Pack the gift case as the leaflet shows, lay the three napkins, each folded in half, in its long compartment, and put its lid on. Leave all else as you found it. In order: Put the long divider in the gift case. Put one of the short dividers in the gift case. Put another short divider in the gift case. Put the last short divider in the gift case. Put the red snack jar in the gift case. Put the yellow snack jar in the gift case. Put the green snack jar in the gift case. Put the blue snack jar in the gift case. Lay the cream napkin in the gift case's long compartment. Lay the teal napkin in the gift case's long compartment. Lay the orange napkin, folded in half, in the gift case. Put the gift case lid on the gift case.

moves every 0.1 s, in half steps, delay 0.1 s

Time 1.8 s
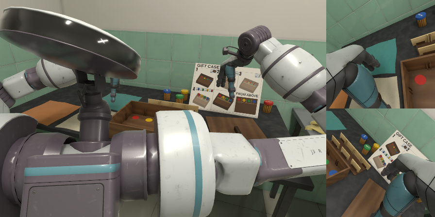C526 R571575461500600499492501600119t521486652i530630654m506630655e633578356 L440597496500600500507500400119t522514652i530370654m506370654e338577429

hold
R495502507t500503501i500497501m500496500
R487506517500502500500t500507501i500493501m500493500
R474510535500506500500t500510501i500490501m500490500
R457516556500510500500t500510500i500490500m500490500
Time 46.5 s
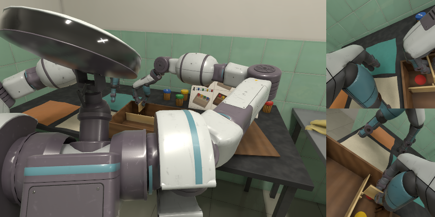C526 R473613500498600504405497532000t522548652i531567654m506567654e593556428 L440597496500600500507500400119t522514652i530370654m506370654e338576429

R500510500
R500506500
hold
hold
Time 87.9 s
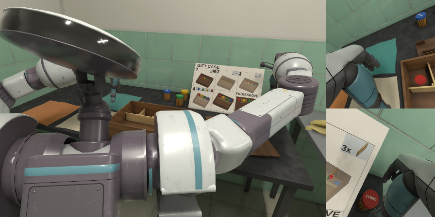C526 R669607534500600500555500583051t521509653i521607655m508554593e613559406 L440597496500600500507500400119t522514652i530370654m506370654e338577429

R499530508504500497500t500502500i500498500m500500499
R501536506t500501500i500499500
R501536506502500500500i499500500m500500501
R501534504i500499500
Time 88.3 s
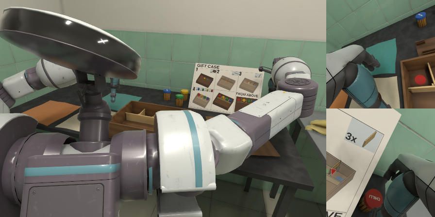C526 R670613535501600501555498583046t521513653i522604655m508554592e613562406 L440597496500600500507500400119t522514652i530370654m506370654e338577429

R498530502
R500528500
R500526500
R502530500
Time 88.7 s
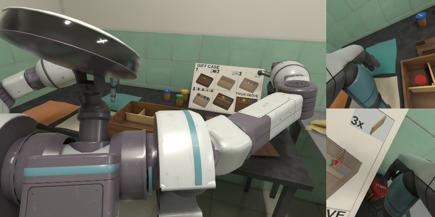C526 R669617536502600503555496583046t521513653i521604655m508554593e613564406 L440596495500600500507500400119t522514652i530370654m506370654e338577429

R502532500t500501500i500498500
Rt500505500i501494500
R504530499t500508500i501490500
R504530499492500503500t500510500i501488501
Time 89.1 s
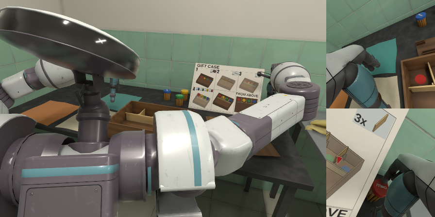C526 R669618536503600506555494583043t521516653i520604654m508554593e615564404 L439596495500600500507500400119t522514652i530370654m506370654e338577429

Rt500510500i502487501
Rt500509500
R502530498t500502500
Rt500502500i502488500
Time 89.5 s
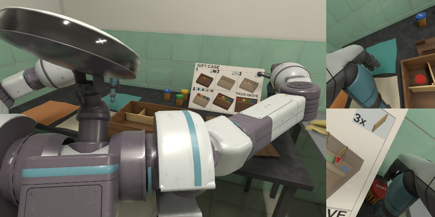C526 R670618537503600506555493583031t521527653i520601655m508554593e615564404 L440596495500600500507500400119t522514652i530370654m506370654e338577429

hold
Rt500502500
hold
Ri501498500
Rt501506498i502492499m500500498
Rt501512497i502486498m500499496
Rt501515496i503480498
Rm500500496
